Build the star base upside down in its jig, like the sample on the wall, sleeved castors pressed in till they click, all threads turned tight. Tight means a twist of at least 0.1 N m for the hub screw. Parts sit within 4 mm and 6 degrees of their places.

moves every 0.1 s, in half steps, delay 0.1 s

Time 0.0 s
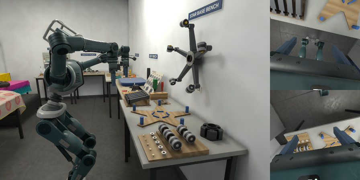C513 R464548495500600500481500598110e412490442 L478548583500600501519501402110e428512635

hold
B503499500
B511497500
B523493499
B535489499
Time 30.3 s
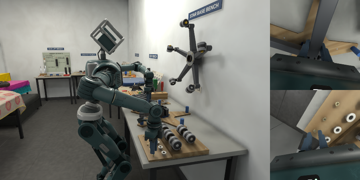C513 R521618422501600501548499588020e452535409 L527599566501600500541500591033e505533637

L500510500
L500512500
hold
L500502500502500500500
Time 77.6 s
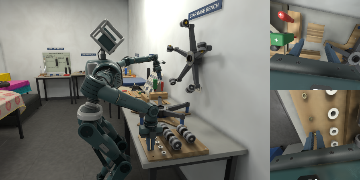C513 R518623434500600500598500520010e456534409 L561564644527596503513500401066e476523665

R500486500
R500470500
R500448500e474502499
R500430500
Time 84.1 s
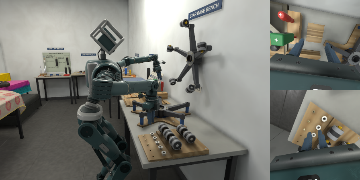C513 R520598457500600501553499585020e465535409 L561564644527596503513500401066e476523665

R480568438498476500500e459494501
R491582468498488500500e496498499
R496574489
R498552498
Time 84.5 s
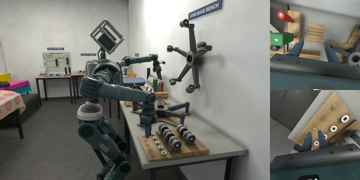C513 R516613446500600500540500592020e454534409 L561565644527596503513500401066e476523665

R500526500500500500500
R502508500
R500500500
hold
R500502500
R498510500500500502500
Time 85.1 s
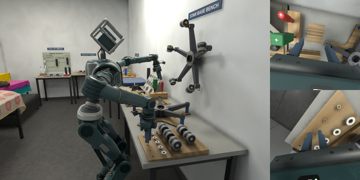C513 R516618445500600500540499592020e457534409 L561564644527596503513500401066e476523665

R498520500
R498524500
R500520500500500500480
R500512500
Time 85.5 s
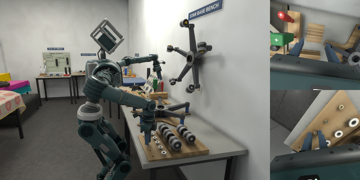C513 R516621445500600500540500592020e459534409 L561564644527596503513500401066e476523665

hold
R500502500
R500500500
R500486500
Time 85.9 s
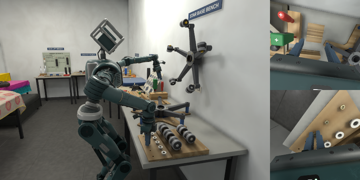C513 R516622445500600500540500592009e459534409 L561564644527596503513500401066e476523665

R500468500
R500442500
R500422502
R501406506
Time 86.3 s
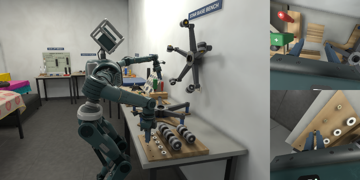C513 R516616445500600500540500592009e456533409 L561564644527596503513500401066e476523665

R503400519500496500500e484508499
R511414553500490500500
R519438587500486500500
R525470614500482502500
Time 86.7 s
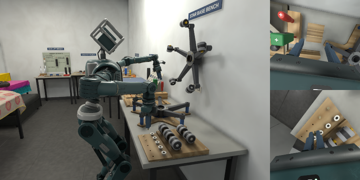C513 R517596450500600500537500593009e455534409 L561564644527596503513500401066e476523665

R526490627500480500500
R529500633502478500500
R529500633502478500500
R527500633502478500500
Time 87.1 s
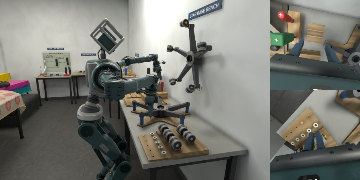C513 R522592476500600499524501597009e482537413 L561564644527596503513500401066e476523665

R528500631500478498500e633508584
R527500633502478498500
R527500633502478500500
R527500633502478500500
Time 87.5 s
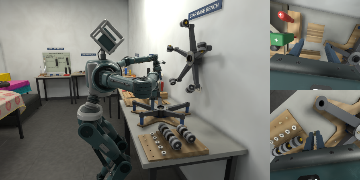C513 R528593503500600500508500600009e511540431 L561565644527596503513500401066e476524665

R528500631500478498500
R528500631502478498500
R528502629502478498500
R526516616502480498500
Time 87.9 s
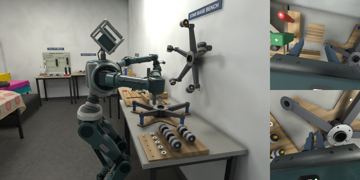C513 R534593531500600500492500600009e528541457 L561564644527596503513500401066e476523665

R522532595500484498500
R512542557500490500500
R506544521
R504530503
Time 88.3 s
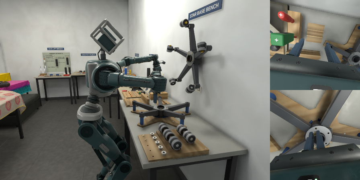C513 R538598551500600499481501598009e533544477 L561565644527596503513500401066e476523665

R502512498
hold
hold
R500506498
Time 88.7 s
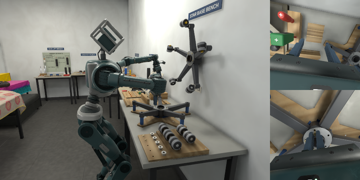C513 R538602552500600500480500598009e533546477 L561564644527596503513500401066e476523665

R500510498
R500510500
R500506500
R500508500
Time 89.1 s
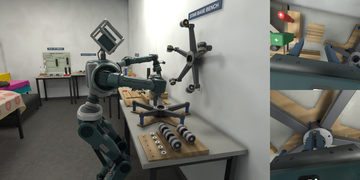C513 R538604551500600500480500598009e533547477 L561564644527596503513500401066e476523665

R500510500
R500510500
R500510500
hold
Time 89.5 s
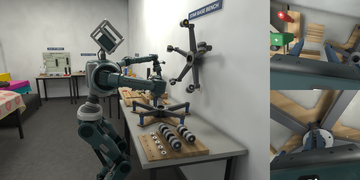C513 R538605551500600500480500598009e533548477 L561564644527596503513500401066e476523665

hold
hold
R500504500
R500506500500500500510
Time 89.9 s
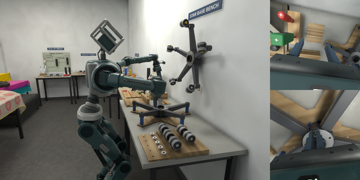C513 R538606551500600500480500598009e533548477 L561564644527596503513500401066e476523665

R500506500500500500508
hold
hold
R500496500
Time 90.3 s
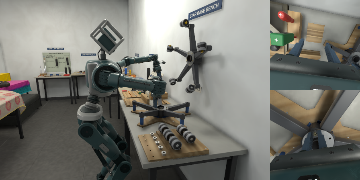C513 R538607551500600500480500598017e533549477 L561564644527596503513500401066e476523665

R500476500
R499456494500502500503
R489450459502514500500
R480456419500526500500
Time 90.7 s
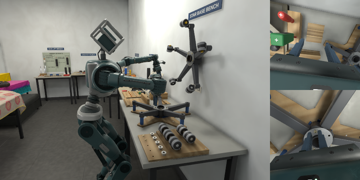C513 R538601550500600500482500598020e533546476 L561564644527596503513500401066e476523665

R471476387500534500500
R467492374500540500500
R466502368500542500500e439494372
R466502368500542502500e425488373
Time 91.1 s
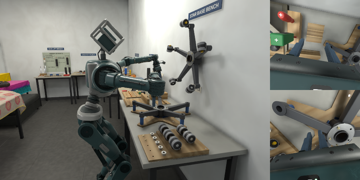C513 R532597526501600501508499600020e527544454 L561564644527596503513500401066e476524665

R464504368500542502500
R464504368500542502500
R465502366498542502500
R465502366498542502500
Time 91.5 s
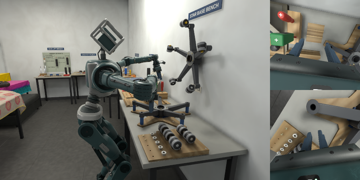C513 R524597499500600501538499593020e508542428 L561565644527596503513500401066e476523665

R464502368498542500500
R466506370500542500500
R467518376500540500500
R471538389498534502500
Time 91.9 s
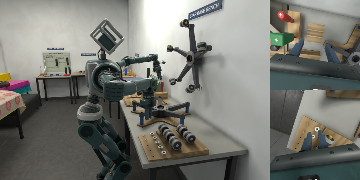C513 R516599468501600501567499574020e469536410 L561564644527596503513500401066e476523665

R481564424498524502500
R491582460500512500500
R497578485500504500500
R499558496
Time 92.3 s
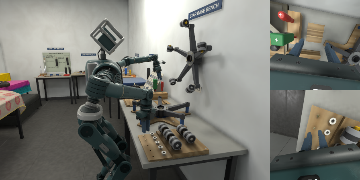C513 R513612457500600501575499566020e460533409 L561564644527596503513500401066e476523665

R500530500
R500510500
hold
hold
R500510500498500500500
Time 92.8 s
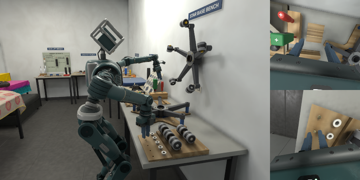C513 R513618457500600501575500566020e463534409 L561564644527596503513500401066e476523665

R498520500
R498524500
R500520500500500500480
R500512500
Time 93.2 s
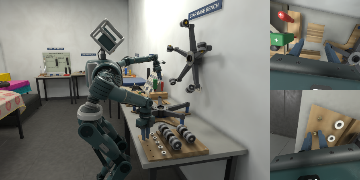C513 R513622457500600500575500566020e465535409 L561564644527596503513500401066e476523665

hold
hold
R500498500
R500484500
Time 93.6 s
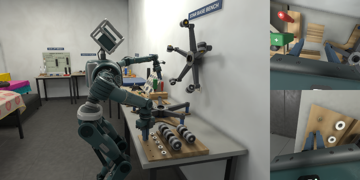C513 R513623457500600500575500566009e466535409 L561564644527596503513500401066e476523665

R500466500
R500442500e472500495
R500420502
R503404507500502500500
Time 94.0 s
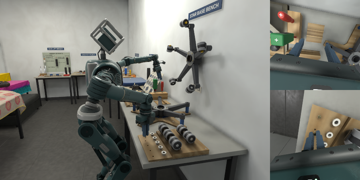C513 R513613457500600500575500566009e462534409 L561564644527596503513500401066e476523665

R505400519
R515416555500504502500
R526442592500504502500
R534472616500506500500
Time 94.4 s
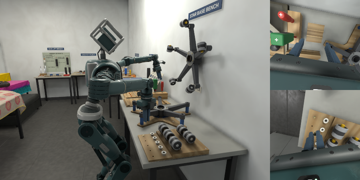C513 R515595465500600499576500565009e463535409 L560564644527596503513500401066e476523665

R536492628502508500500
R538500633502508500500
R538500631502506500500e645514586
R538500633502506498500e631510600
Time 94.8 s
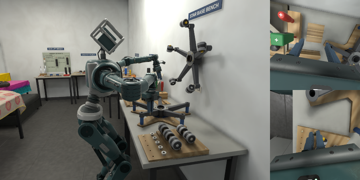C513 R523592492500600499579501561009e495540419 L561564644527596503513500401066e476523665

R538500633502508498500e615506610
R536502632502508500500
R538500633502508500500
R538500631502506498500
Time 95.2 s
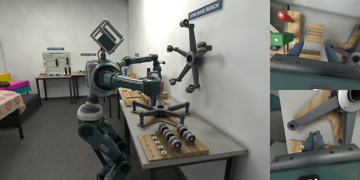C513 R531593519499600499583501556009e520541442 L561565644527596503513500401066e476523665

R538500631502506498500
R538500631502508498500
R538502631500508498500
R534516616500506498500
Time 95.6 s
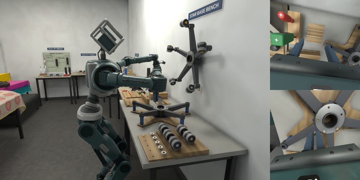C513 R539593547500600500586500552009e532542469 L561564644527596503513500401066e476523665

R530530597502504500500
R520544558
R510546524502502498500
R504532503
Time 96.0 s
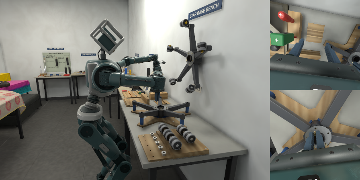C513 R544599564500600500587500549009e534544489 L561565644527596503513500401066e476523665

R502512498
hold
hold
R500506498
R500510500
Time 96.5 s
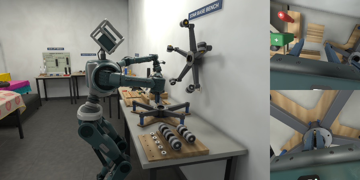C513 R544602564500600500587499549009e534547489 L561564644527596503513500401066e476523665

R500512500
R500508500
R500508500
R502510500
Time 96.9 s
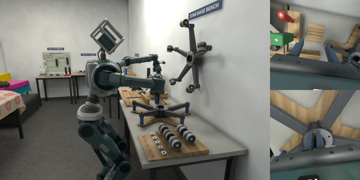C513 R544604564500600500587500549009e533547489 L561564644527596503513500401066e476523665

R502512500
R500510500
R500506500
hold
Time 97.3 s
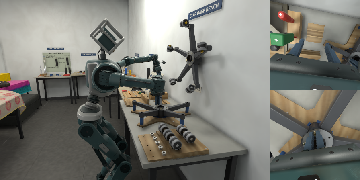C513 R544606564500600500587499549009e533549489 L561564644527596503513500401066e476523665

hold
hold
R500504500
R500506500500500500510
R500506500500500500507
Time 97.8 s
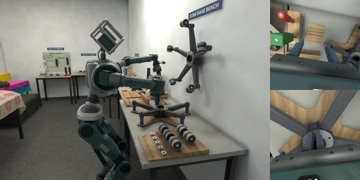C513 R544607564500600500587500549009e533549490 L561564644527596503513500401066e476523665

R500502500
hold
R500496500
R500478500
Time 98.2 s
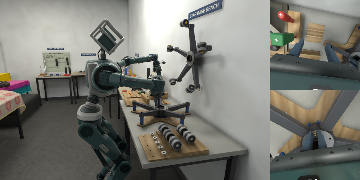C513 R544607564500600500587499549016e533549490 L561564644527596503513500401066e476523665

R497460493500500500504
R487450467500506500500
R479454435500514500500
R470472407500518500500
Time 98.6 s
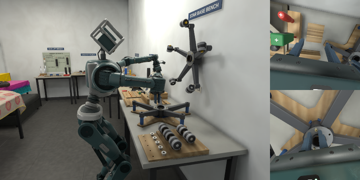C513 R543600561501600500588499548020e534546486 L561565644527596503513500401066e476523665

R463490388500522500500
R458500381500524502500
R458502379500524502500
R458504379500524502500
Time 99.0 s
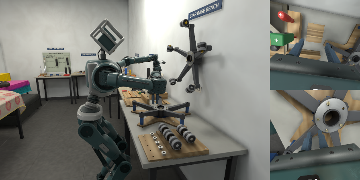C513 R536597539501600501594499534020e531545464 L561564644527596503513500401066e476523665

R458504379498524502500
R458502379498524502500
R458502379500524502500
R456504381500524500500
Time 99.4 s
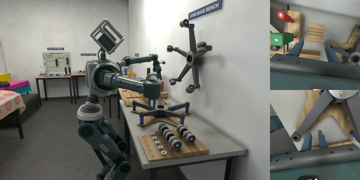C513 R527597514501600500599499517020e518544439 L561564644527596503513500401066e476523665

R456504379498524500500
R458502379498524502500
R460506383500524502500
R464524394500522502500
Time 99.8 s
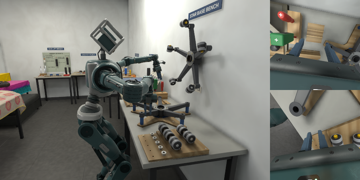C513 R517597486501600501600499497020e485539414 L561564644527596503513500401066e476523665

R469546409498518500500
R480568440498512500500
R489580470
R498570489
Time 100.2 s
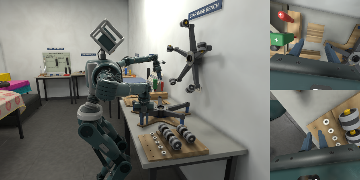C513 R511606470501600501599500486020e469536410 L561564644527596503513500401066e476523665

R501552496
R500526500
hold
R500500500
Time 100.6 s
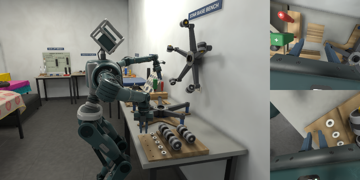C513 R511618469500600500599500485020e471537410 L561564644527596503513500401066e476523665

hold
R500502500
R500512500
R498522500500502502500
R498524500
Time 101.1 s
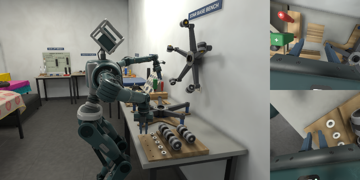C513 R511620469500600500599500485020e472538410 L561564644527596503513500401066e476523665

R500520500500500500480
R500512500
hold
hold
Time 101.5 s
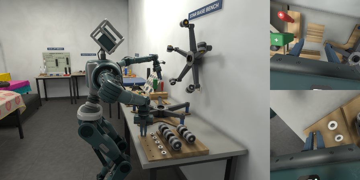C513 R511623469500600500599500485010e473539410 L561564644527596503513500401066e476523665

R500498500
R500486500
R500468500
R500444500
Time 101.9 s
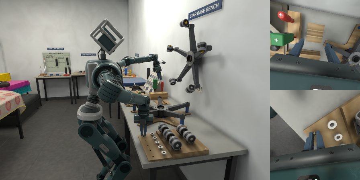C513 R511619469500600500599500485009e472538410 L561564644527596503513500401066e476523665

R500426500
R501410504
R508402514500502500500
R521412542500508500500
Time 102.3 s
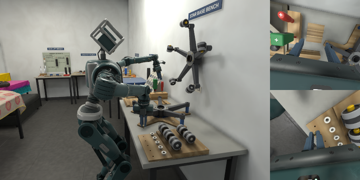C513 R511604469500600500599500485009e468535409 L561564644527596503513500401066e476523665

R536434573500514502500
R551464600500518502500e646522548 Le500500500
R557488614500520500500e653516565
R558498618500522498500e644512584
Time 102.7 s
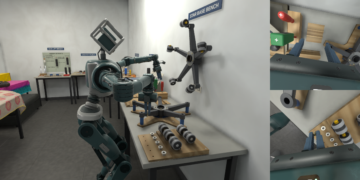C513 R519592486500600500597500474009e486539415 L561564644527596503513500401066e476523665

R558502618502522500500
R558500618502520500500
R558500618502520498500
R558500618502522498500
